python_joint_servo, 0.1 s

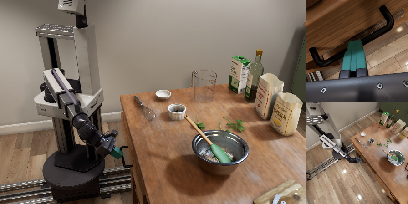R joints -46 96 93 43 -62 117, 438 563 61, -10 76 -64, 99 14 0, 0. Torso joints 461. Base. Camera 1468 1046 1009, -82 -25 -51, -29 96 0
arm.servo_j([-0.806, 0.096, 0.093, 0.749, -1.077, 2.038])
arm.gripper.move(0.000)
torso.move(0.461)
base.move(0.000, 0.000, 0.000)

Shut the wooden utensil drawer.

arm.servo_j([-0.859, 0.101, 0.098, 0.727, -1.048, 2.080])
base.move(0.000, 0.000, -0.001)
